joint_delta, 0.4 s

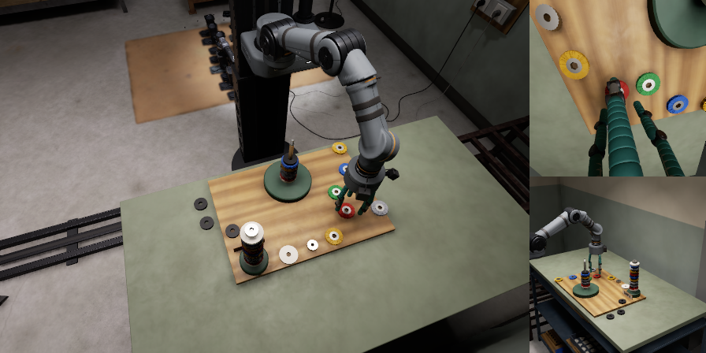R joints 15 -26 60 73 -14 54 56, 665 42 65, 0 0 -100, -87 -49 0, 66. Torso joints 807. Base. Camera 1012 -372 914, -53 19 -83, 33 94 0

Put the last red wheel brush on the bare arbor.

R499502524493507479505500 B500500500
